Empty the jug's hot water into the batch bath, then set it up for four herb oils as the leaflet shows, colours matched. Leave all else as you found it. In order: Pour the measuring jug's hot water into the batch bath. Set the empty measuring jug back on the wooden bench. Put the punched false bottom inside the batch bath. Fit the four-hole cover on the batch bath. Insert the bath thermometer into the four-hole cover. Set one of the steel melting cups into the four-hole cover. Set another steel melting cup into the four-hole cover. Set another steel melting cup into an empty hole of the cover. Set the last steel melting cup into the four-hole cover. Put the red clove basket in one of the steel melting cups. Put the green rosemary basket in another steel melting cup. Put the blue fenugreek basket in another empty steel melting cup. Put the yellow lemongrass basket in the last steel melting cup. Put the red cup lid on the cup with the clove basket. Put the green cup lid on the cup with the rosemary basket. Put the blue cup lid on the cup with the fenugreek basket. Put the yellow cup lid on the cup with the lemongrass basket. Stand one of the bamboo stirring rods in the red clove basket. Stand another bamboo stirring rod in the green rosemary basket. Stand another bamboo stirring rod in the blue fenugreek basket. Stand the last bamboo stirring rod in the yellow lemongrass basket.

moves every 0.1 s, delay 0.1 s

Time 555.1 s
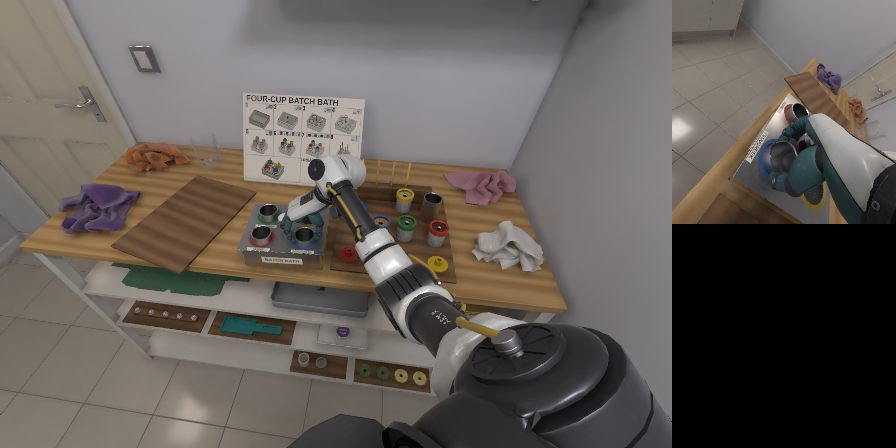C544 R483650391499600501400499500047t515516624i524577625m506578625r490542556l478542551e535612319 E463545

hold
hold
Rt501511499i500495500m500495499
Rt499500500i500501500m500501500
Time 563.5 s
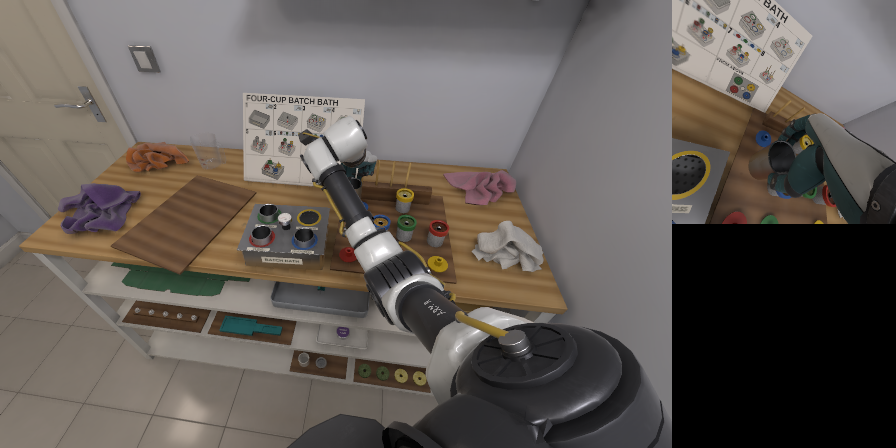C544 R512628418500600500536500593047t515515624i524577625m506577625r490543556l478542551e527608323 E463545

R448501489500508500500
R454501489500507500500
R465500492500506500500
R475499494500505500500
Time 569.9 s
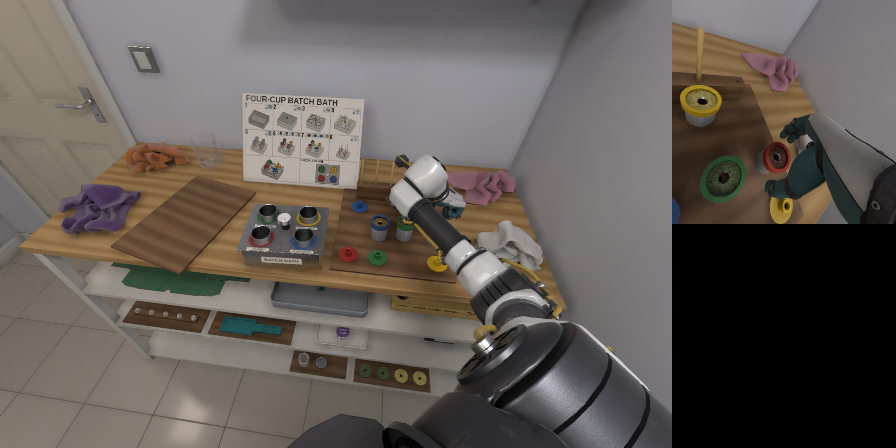C544 R574648405500600500586500551068t515505625i524588626m506588625r490540566l478539559e572607313 E463545

hold
hold
hold
hold
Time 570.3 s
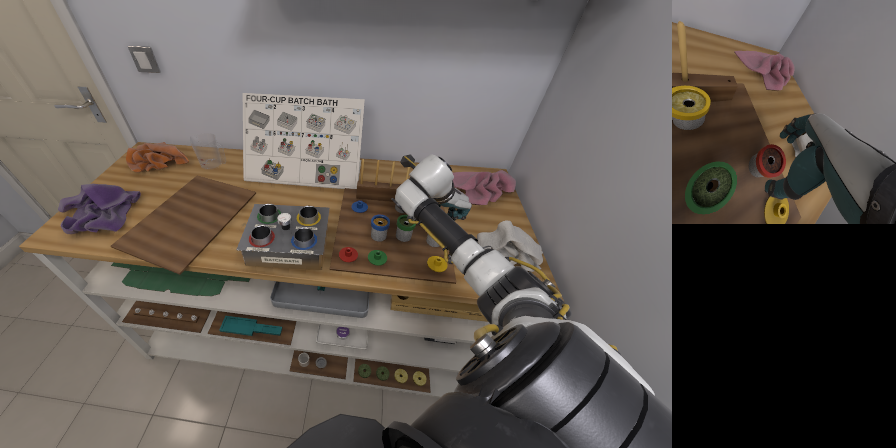C544 R577648405500600500587500550068t515505625i524588626m506588625r490540566l478539559e574606313 E463545

hold
hold
hold
hold
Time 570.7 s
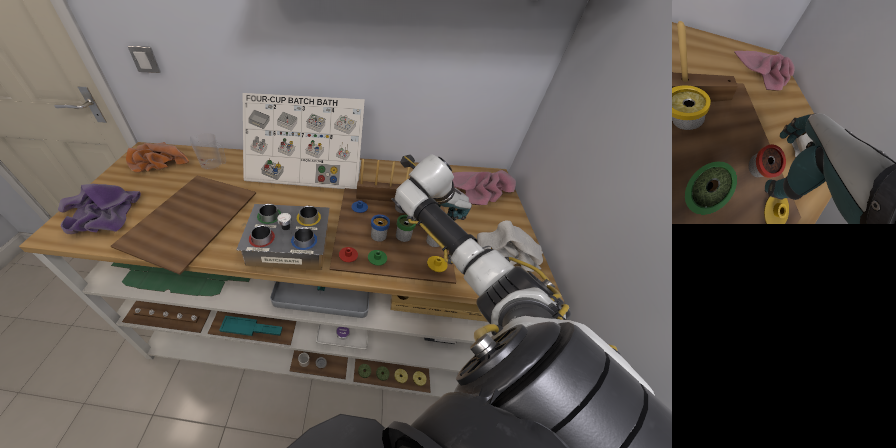C544 R577648405500600500587500550068t515505625i524588626m506588625r490540566l478539559e574606313 E463545

R499498499
hold
hold
hold
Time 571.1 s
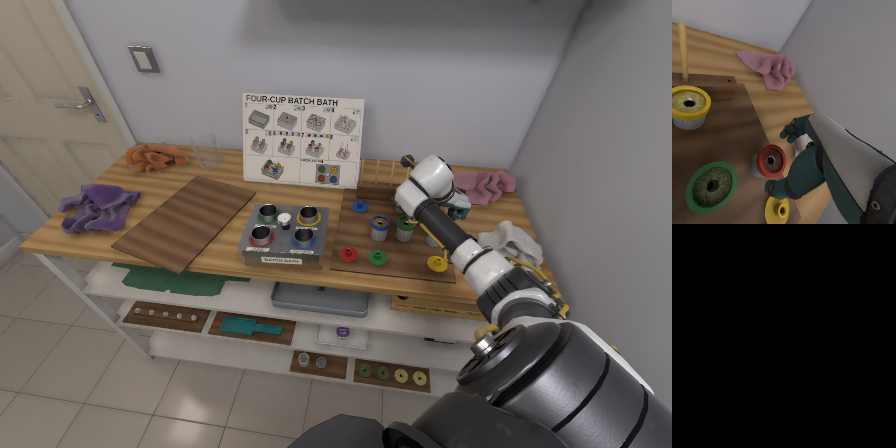C544 R576648405500600500587500550068t515505625i524588626m506588625r490540566l478539559e574606313 E463545

R499505499t500502500m500499500
R499513499t500507500i499498500m500496500r500500498l501501499
R499517499t500502500i500501500m500499500r499500500l501500500
R499515499t500508500i500496500m500496500r500500499l501500499
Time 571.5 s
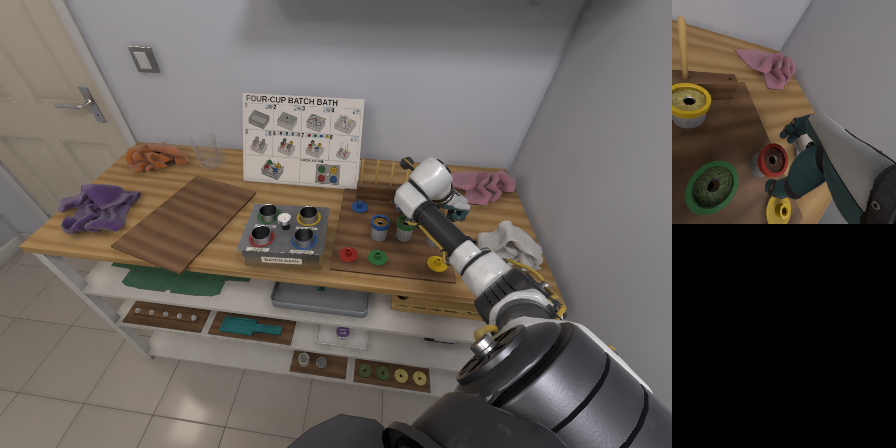C544 R576651405500600500587500550065t515507625i524588626m506587625r490540566l478539559e573607313 E463545

R499508499t500501500i500500499m500499500r500500501l500500501
R499503499t500508500i500497500m500496500r500500499l500500499
Rt500497500i500499500m500501500r500500501l500500501
Rt500503500i500495500m500495500
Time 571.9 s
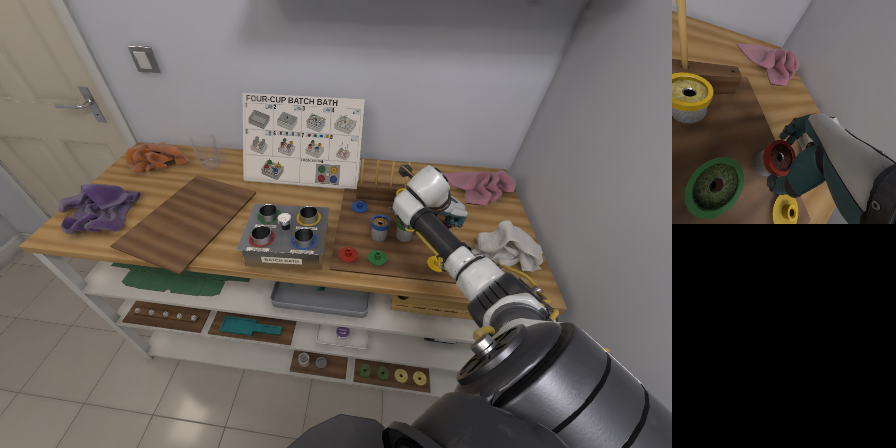C544 R576655405500600500587500550058t515512625i524586625m506584626r490540565l479539559e571609312 E463545

Rt500503500m500495500
Rt500504500i500495500
Rt500504500i500495500m500495500
Rt500499500i500495500m500499500
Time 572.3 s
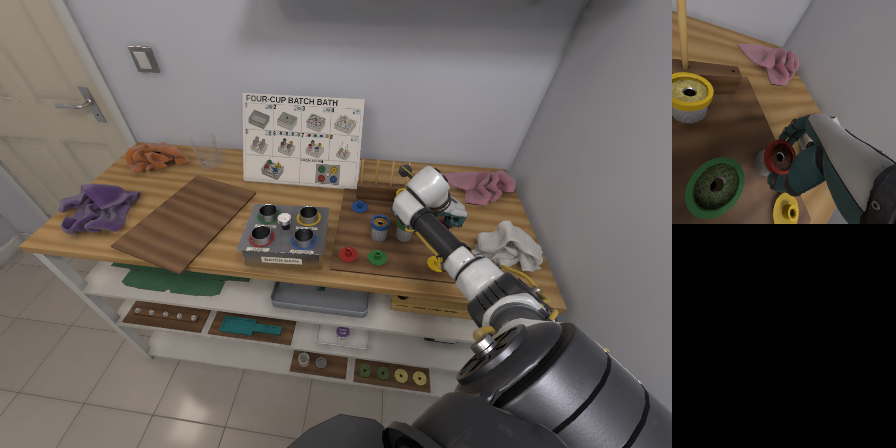C544 R576655405500600500587500550050t515515625i524581625m506580626r490540566l479539560e571609312 E463545

Rt500501500i500499500
Rt500508499i500498500m500497499r500500499l500500499
Rt501516497i499495499m500493498r500500497l501500497
R499495499t501519497i499493499m500491498
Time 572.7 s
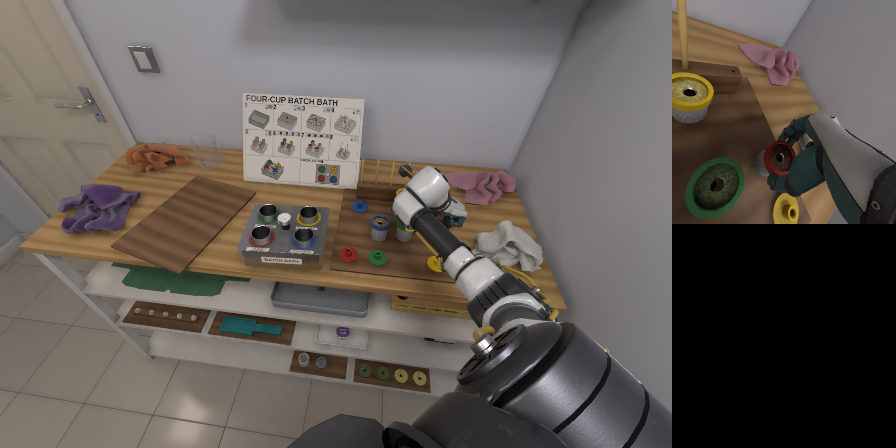C544 R576655405500600500587500550049t515515625i524579626m506579626r490540566l479539559e571609312 E463545

R499482499t501517497i499492499r500500497
R499467499t501517497i499490499m500490498r500500497l501500497
R496453498500499500500
R490446497500498500500r500500497
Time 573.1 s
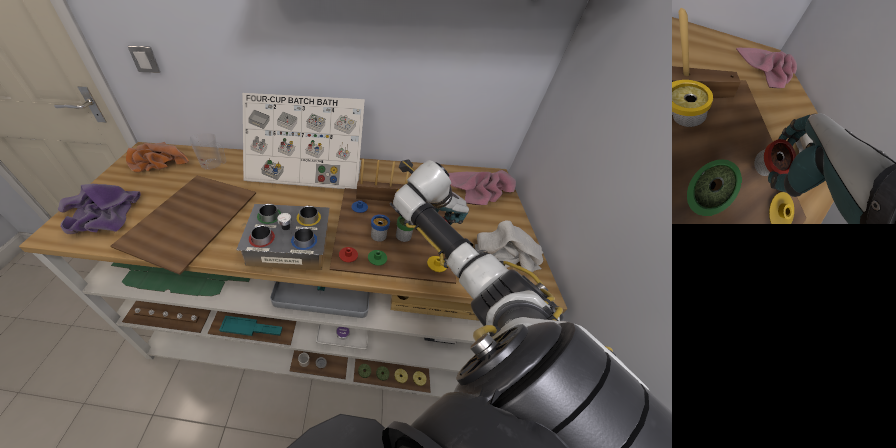C544 R576650405500600500587500550047t515517624i524579625m506578625r490540562l479539556e573607313 E463545

R476449496500496499500r500500497l500500498
R462458495500493500500
R450473495500491500500
R444483495500490500500r500501498l500501499
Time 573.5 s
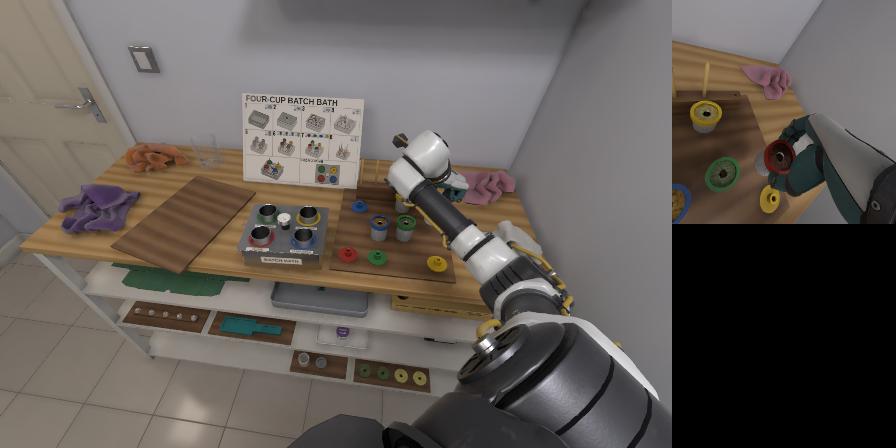C544 R568631404500600500584500554046t515517624i524578625m506578625r490540559l479539553e574603316 E463545

R440491494500489500500
R440494494500489500500
R441495493500489500500r499501499l500501499
R441495493500489500500
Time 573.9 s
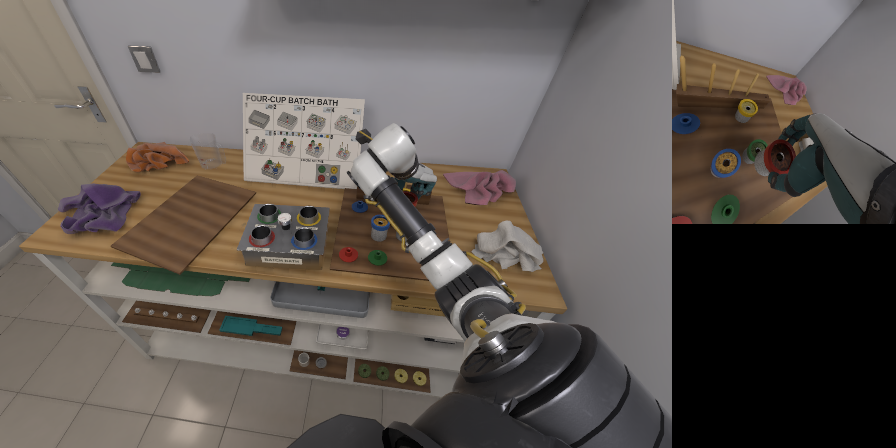C544 R543627402500600500574500567046t516517624i524578625m506578625r491541557l479540552e551613317 E463545

R442495493500489500500
R441495494500490500500r500501499l500501499
R441495494500489500500
R442495493500489500500
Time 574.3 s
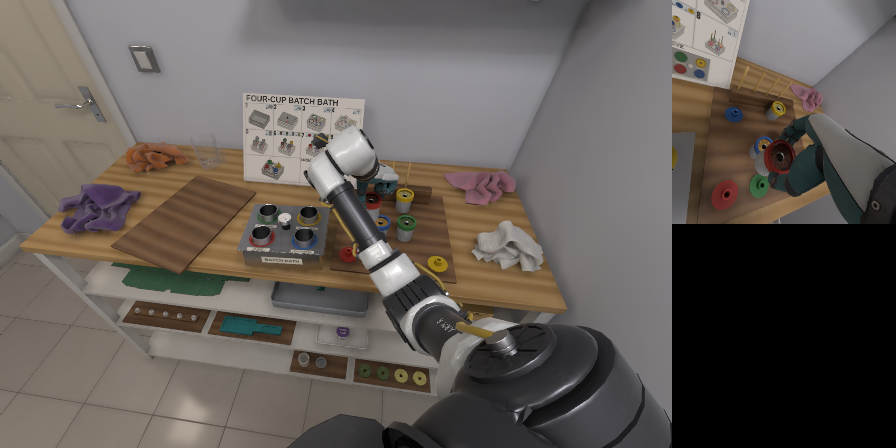C544 R523625400500600500565500576046t516517624i524578625m506578625r490541557l478541551e535616316 E463545

R442495493500489500500
R442494493500489500500
R441494493500489501500
R441494493500489501500
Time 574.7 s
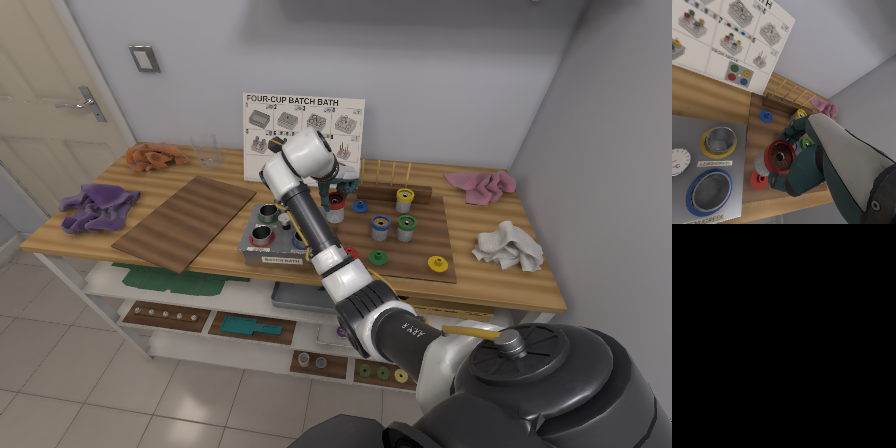C544 R498624398501600500551500586046t516517624i524578625m506578625r490542556l478542551e512614312 E463545

R441495493500489501500
R441495492500489500500
R442495492501490500500
R442495493501490500500
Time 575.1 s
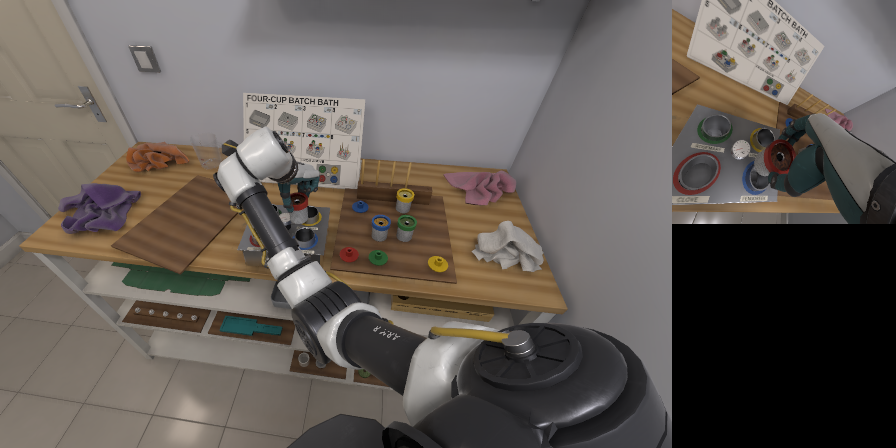C544 R478623396500600499540500592046t516517624i524578625m506578625r490542556l478542551e500610309 E463545

R450501494500491501500
R459508495500492501500
R475515496
R488516497
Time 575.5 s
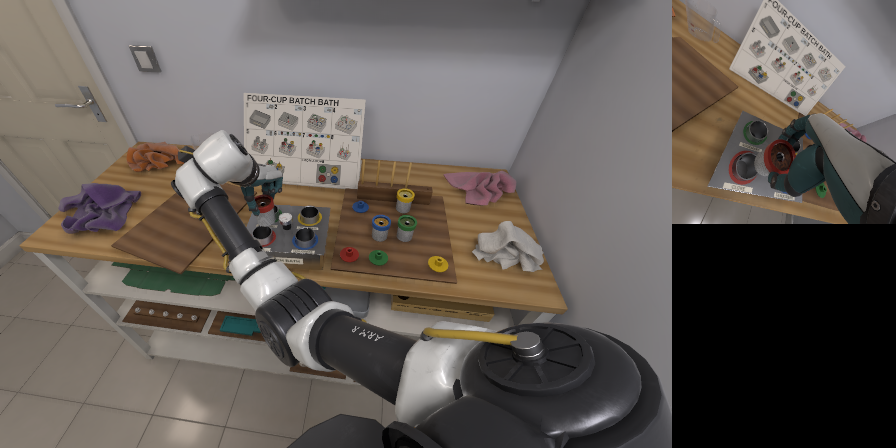C544 R456625394500600500527500596046t516517624i524578625m506578625r490542556l478542551e489604306 E463545

R497511498500499500500
hold
hold
hold
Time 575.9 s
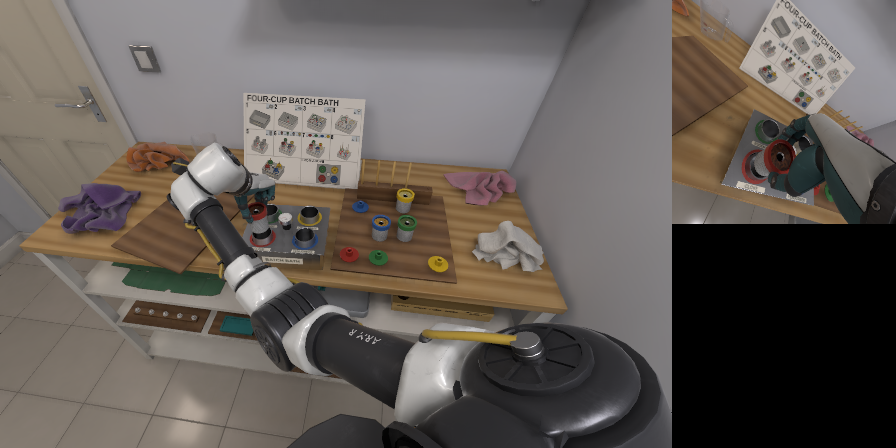C544 R454629393500600500526500597046t516517624i524578625m506578625r490542556l478542551e489605305 E463545

hold
hold
hold
R501503498501501500500
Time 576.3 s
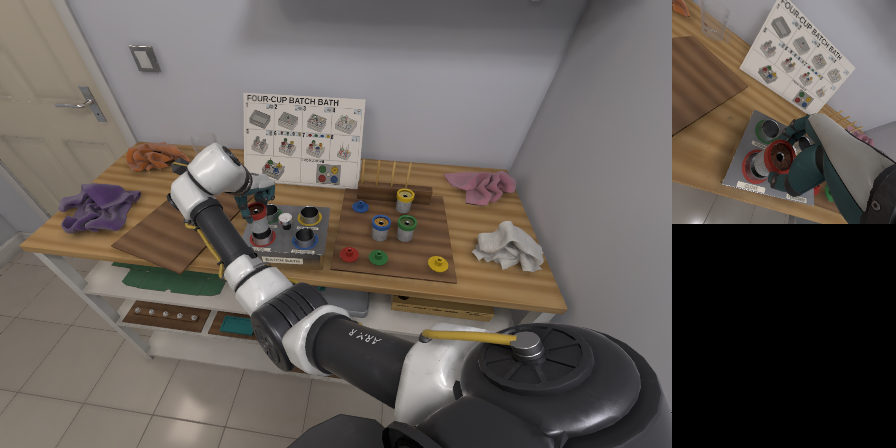C544 R454629393500600500526500597046t516517624i524578625m506578625r490542556l478542551e489605305 E463545

R502508498
R502511498
R501511498501500500500
R500513498
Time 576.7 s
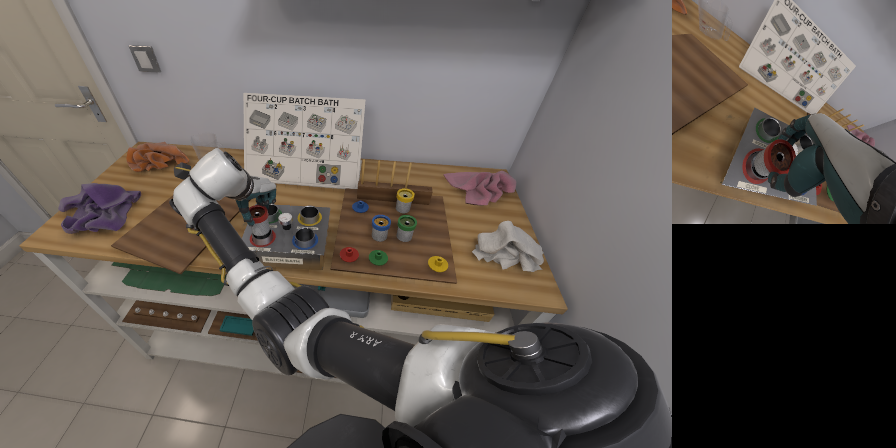C544 R455632393500600500527500596046t516517624i524578625m506578625r490542556l478542551e490607304 E463545

R500517498
R500522499
R500525499
R500521499
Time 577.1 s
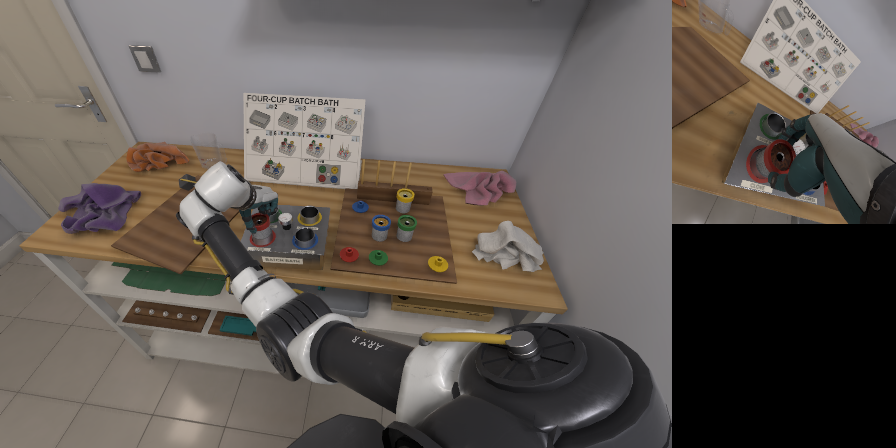C544 R455639393500600501527499596046t516517624i524578625m506578625r490542556l478542551e491608303 E463545

R500514498
R500505498
R500501498
hold
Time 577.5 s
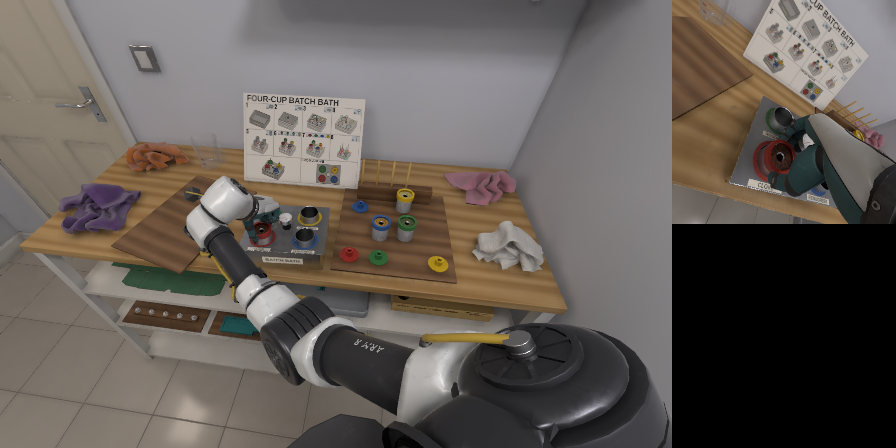C544 R455646393500600501527499596046t516517624i524578625m506578625r490542556l478542551e492609302 E463545

hold
Rt500509499i500495500m500495499
Rt500499500i500499500m500499500
Rt500498500i500502500m500502500
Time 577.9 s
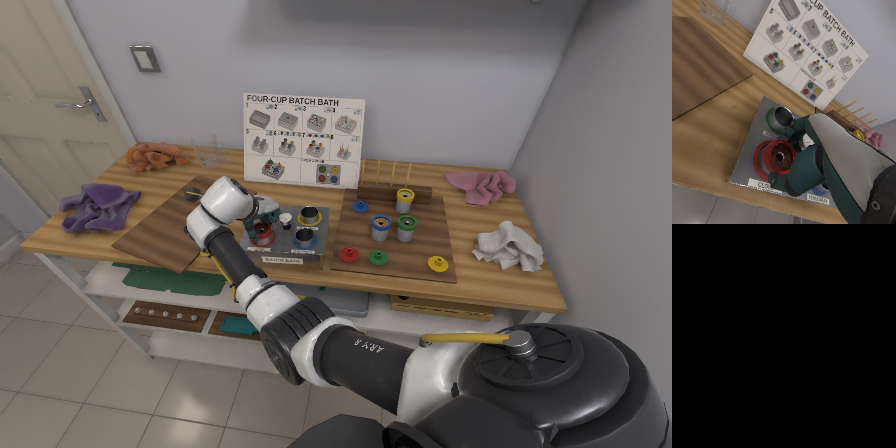C544 R455646393500600501527499596047t515516624i524578626m506578625r490542556l478542551e492609302 E463545

Rt500496500i500504500m500504500
Rt500491500i500510500m500510500r500499502l500499501
Rt500491500r500497503l501497503
Rt500494500i500505500m500505500r500499506l501498505
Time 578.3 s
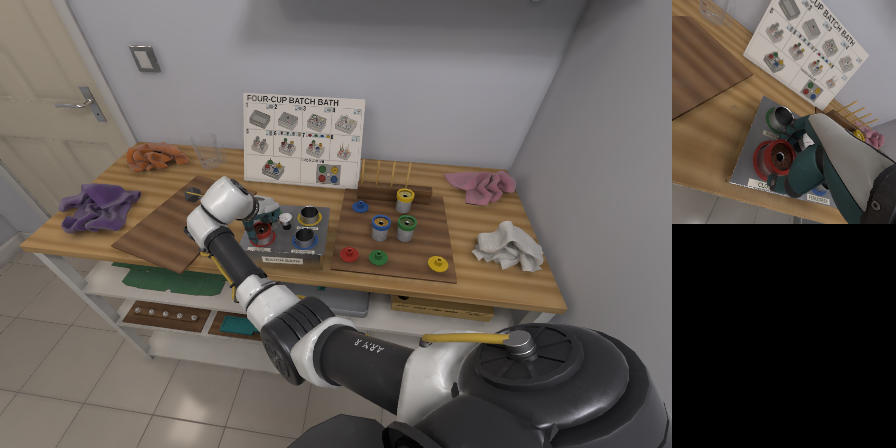C544 R455646393500600501527499596056t515512624i524583626m506582625r490542556l478542551e492609302 E463545

Rr500499504
R500490499i500499500r500500503l500500502
R501476499r500500502l500500502
R510465501t500501500r500500502
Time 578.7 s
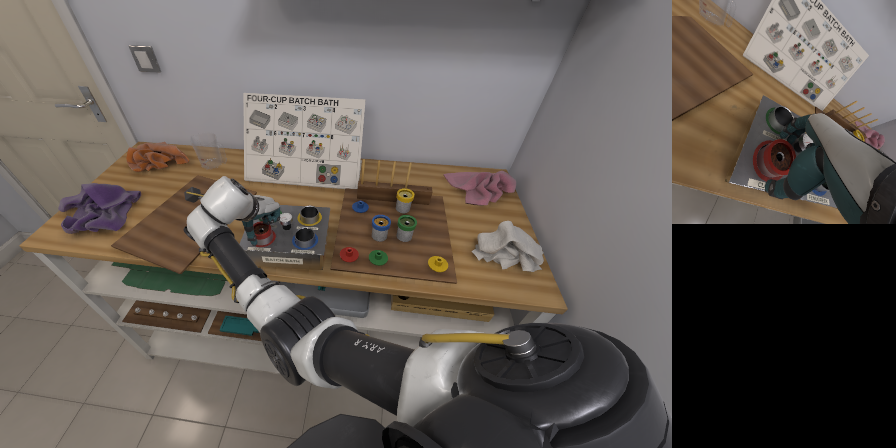C544 R455645393500600501527499596067t515506624i524588626m506587625r490540562l479539556e492609302 E463545

R526467503r500500502
R543478506r500500502l500500502
R553493507r500500502
R557504508r500500502
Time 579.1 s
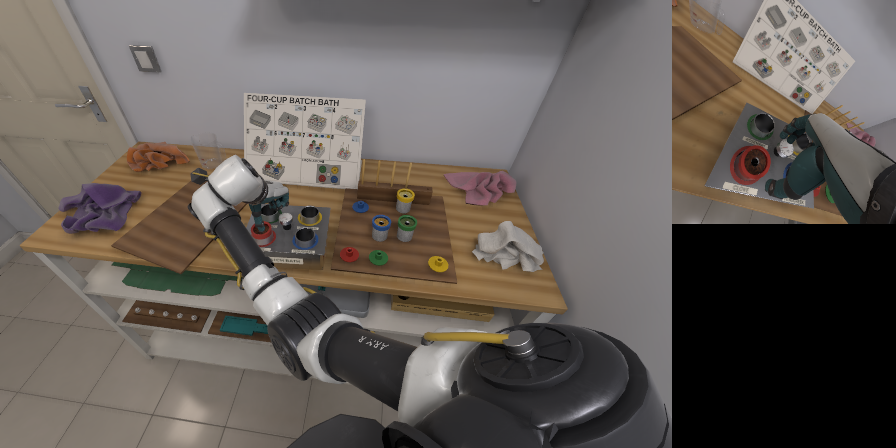C544 R464634395500600501527499596066t515506624i524587626m506587625r490540564l478539557e496611304 E463545

R557508508l501500501
R557508508
R556507508
R557507508500500500500t500499500i500501500
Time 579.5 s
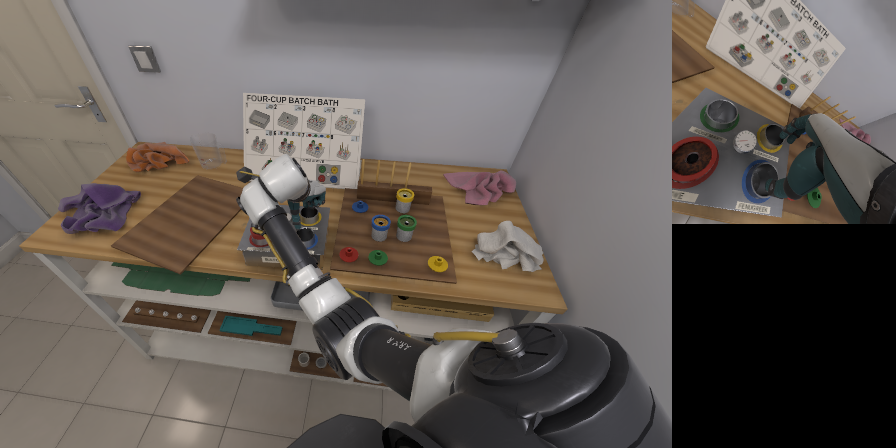C544 R486637399500600501527499596066t515506624i524587626m506587625r490540566l479539559e512618307 E463545

R557507508
R558508508
R557507509
R557507509
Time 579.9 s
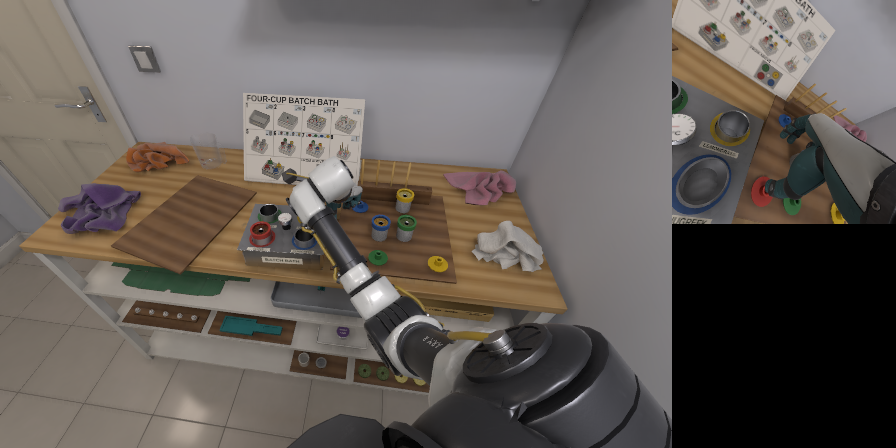C544 R508641402500600501526499596067t515506624i524588626m506587625r490540566l479539559e533621309 E463545

R557507508
R557508508500500500500m500501500
R556507508
R554507508
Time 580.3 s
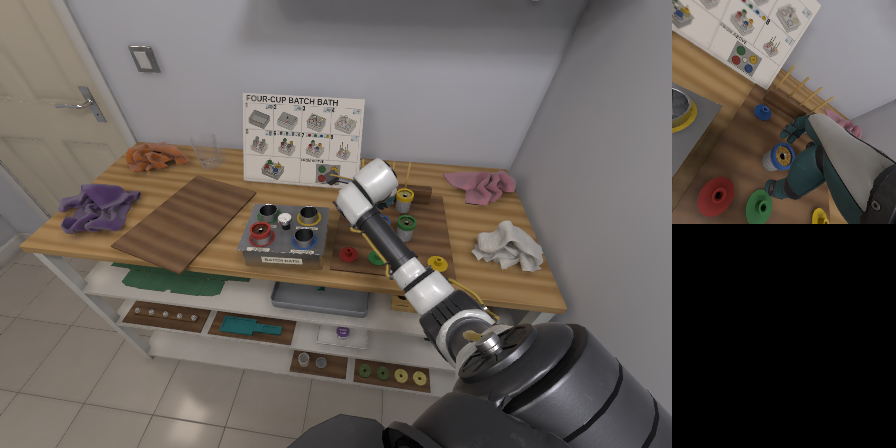C544 R530644406500600501526499596067t515506624i524588626m506587625r490540566l479539559e556617310 E463545

R548506507
R539504505500500500500
R530503504
R518501502
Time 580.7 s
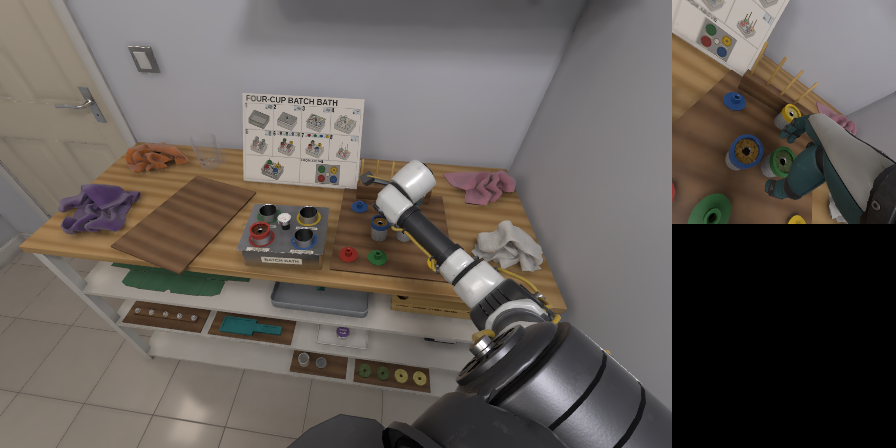C544 R549647409499600500526500596068t515506624i524588626m506588625r490540566l479539559e573609310 E463545

R508500501
hold
hold
hold
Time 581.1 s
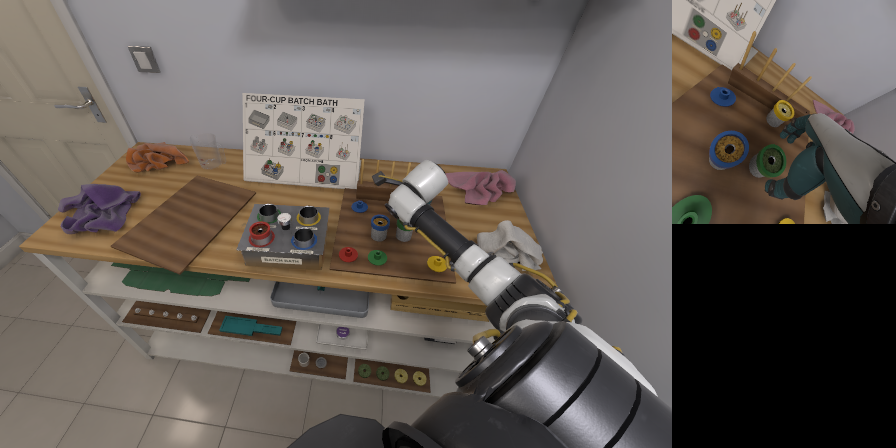C544 R555648410499600500526500596068t515506624i524588626m506588625r490540566l479539559e577607310 E463545

hold
hold
hold
R499505499t500503500m500499500
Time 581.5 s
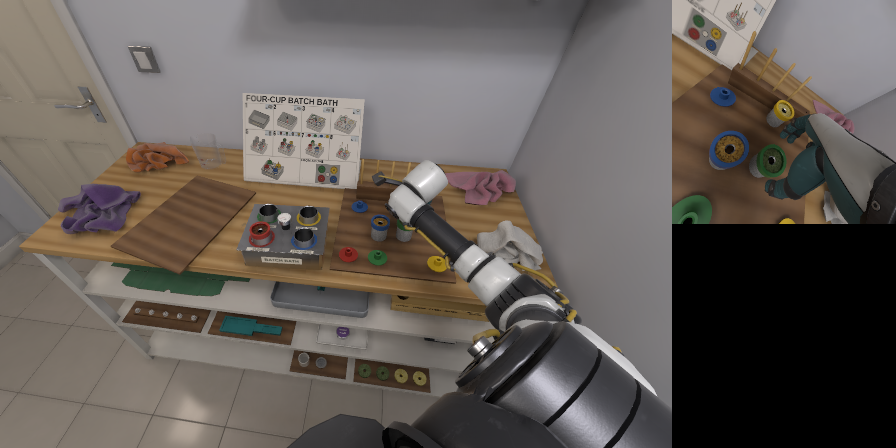C544 R555648410500600500526500596068t515506624i524588626m506588625r490540566l479539559e577607310 E463545

R499513499t500508500i500497500m500496500r500501498l500500499
R500517498t500502500i500499500m500499500r500501500l500500501
R500515499t500508500i500496500m500495499r500500499l500500499
R500509499t500498500i500498500m500499500r500500501l500500501
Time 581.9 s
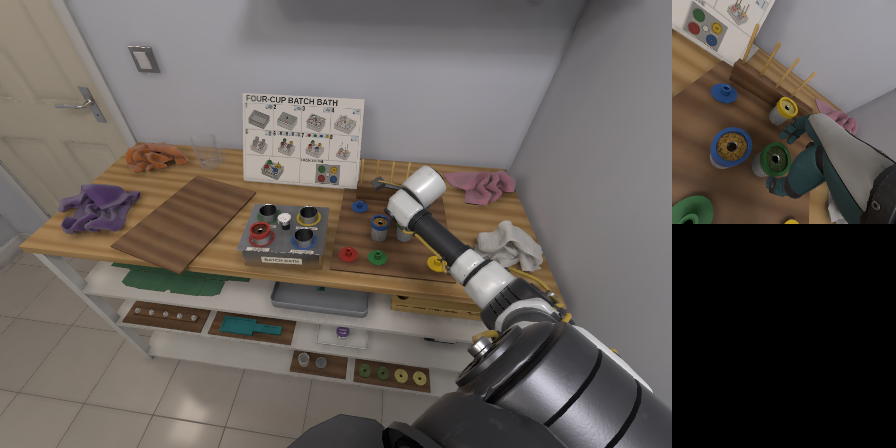C544 R555653410499600500526500596061t515511624i524586626m506586626r490541565l479539559e575609309 E463545

R499503499
hold
Rt500504500i500496500m500495500
Rt500504500
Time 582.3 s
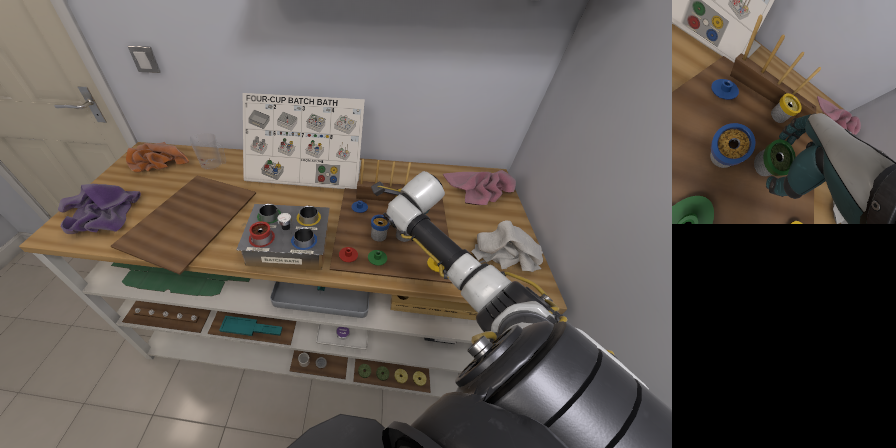C544 R555655410500600500526500596060t515509625i524585626m506585625r490540566l479539560e574610309 E463545

Rt500504500i500496500m500495500
Rt500504500i500495500m500495500
Rt500504500i500495500m500495500
Ri500495500m500495500
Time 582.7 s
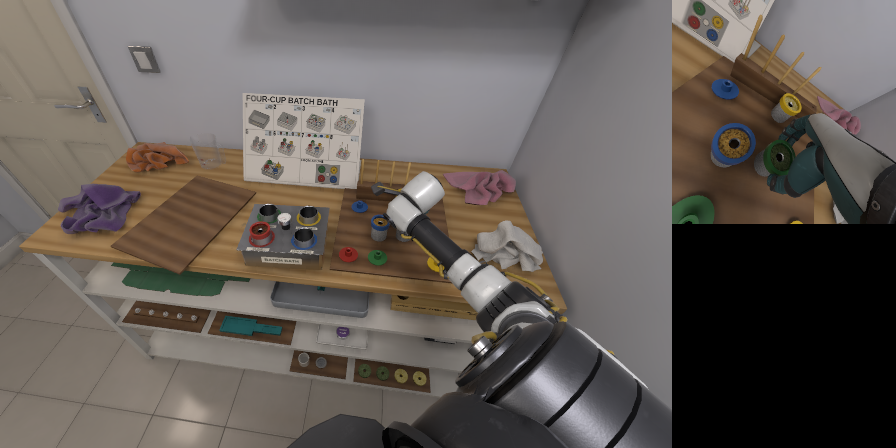C544 R555655410500600500526500596051t515514625i524580626m506579625r490540566l479539560e574610309 E463545

Ri500499500m500499500
Rt500510499i499496499m500496499r500500498l500500498
Rt501517498i499494499m500493498r500500497
Rt501518497i499492499m500492498l501500497
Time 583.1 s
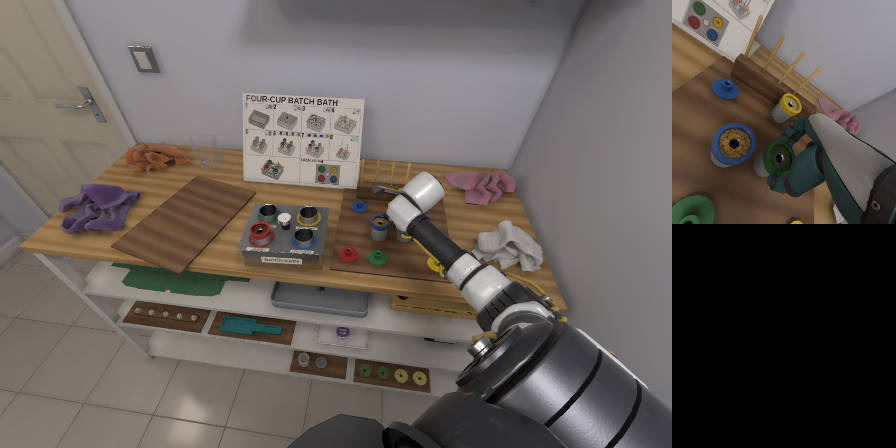C544 R555655410500600500526500596049t515514625i524578626m506577626r490540566l479539559e574610309 E463545

R499496499t501519497i499491499m500490498r500500497l501501497
R499483499i499490499r500500497
R499467499l501500498
R496452500r500500497l500500498
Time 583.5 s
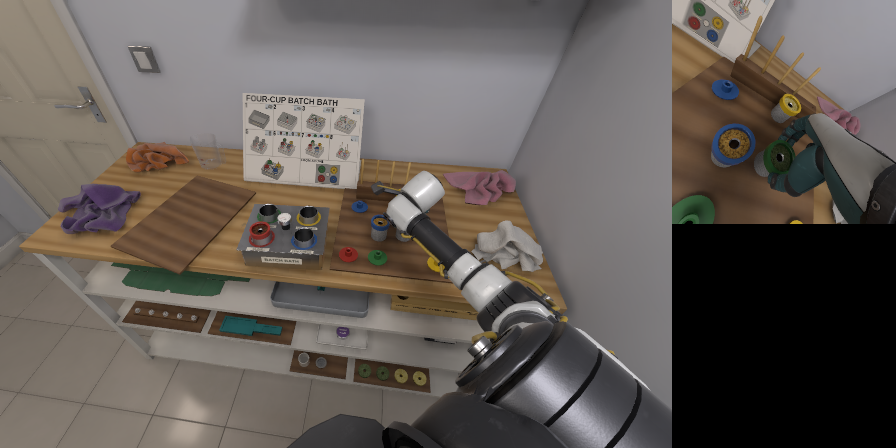C544 R554654410500600500526500596047t515516625i524577626m506577626r490540562l479540556e575609309 E463545

R489445499500499500500
R476448500499497500500m500490497r500501497l500500498
R463457501499495499500
R450471502500494500500r499501498l500501498
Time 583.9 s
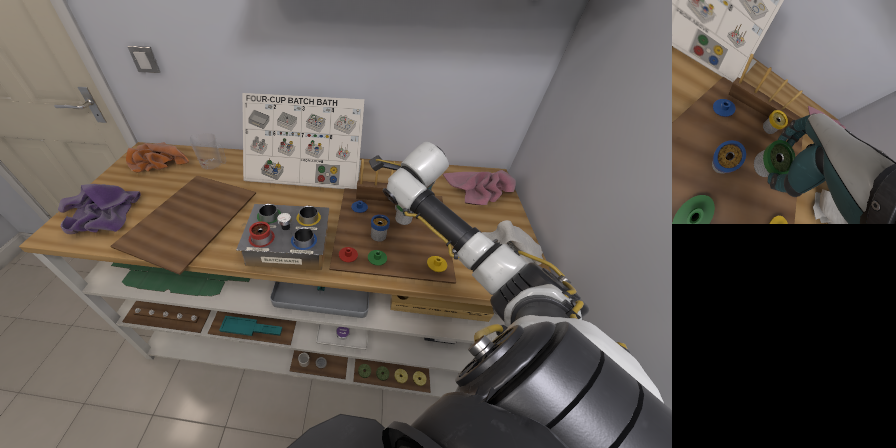C544 R549633410500600500524500597046t515515625i524577626m506577626r491541558l479540553e574604315 E463545

R443483502500494500500
R441491502500494500500
R441493502500493500500r500501499l500501499
R441494502500493500500
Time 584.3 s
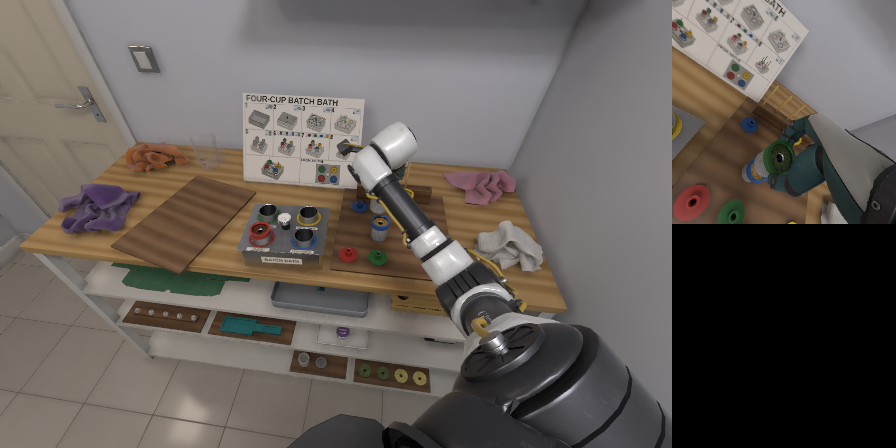C544 R531627411500600500517500599046t515515625i524577626m506577625r490541557l478541552e556610318 E463545

R441494502500493500500
R441494502500494500500
R442493502501494500500
R442493501501493500500
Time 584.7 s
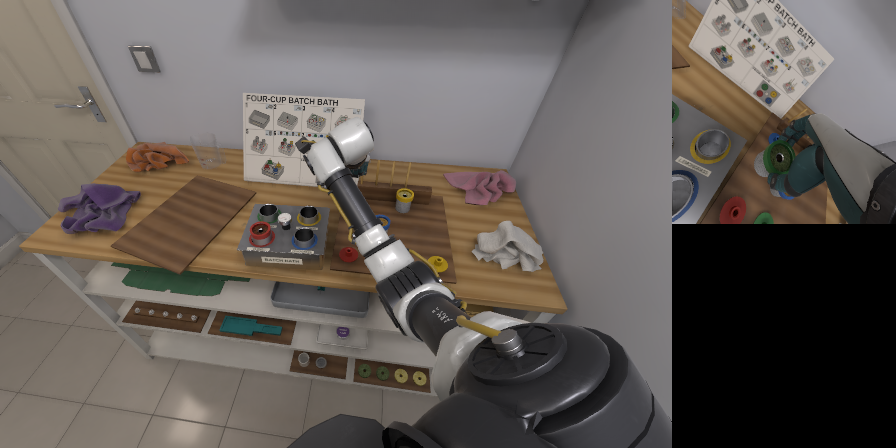C544 R508626413500600500508500600046t515515625i524577626m506577625r490542556l478542551e532611320 E463545

R442493501501493500500
R441493502500493500500
R442493502500494500500
R441494501500493500500
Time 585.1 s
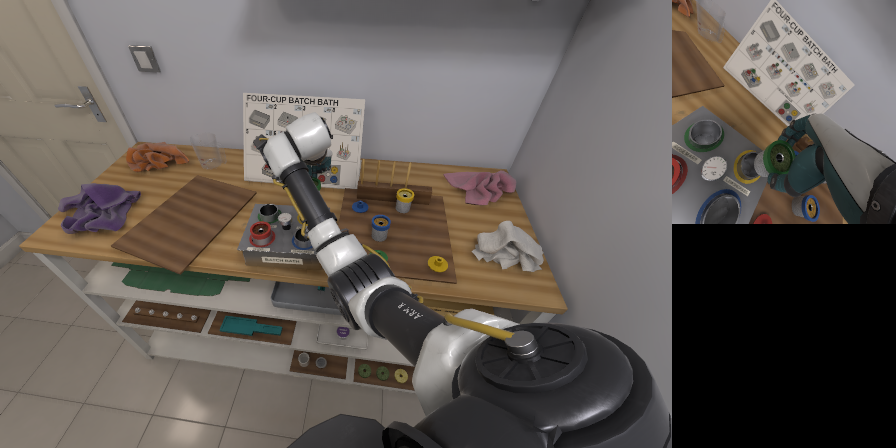C544 R485624414500600500499500600046t515515625i524577626m506577625r490542556l478542551e513606321 E463545

R442495501501494500500
R449500501501494500500
R459507500501495501500
R476514499
